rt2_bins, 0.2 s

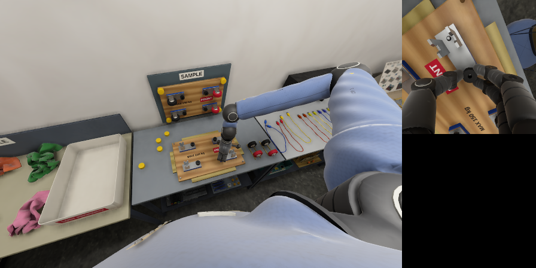R 520 -256 63, 1 -1 -100, -86 51 -1, 17, tips 0 -21 176, 15 17 177, -15 18 177. Camera 130 -24 857, 60 -13 -79, -22 -98 0

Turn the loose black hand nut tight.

0 128 127 128 129 128 56 251 128 128 128 128 128 128 128 128 128
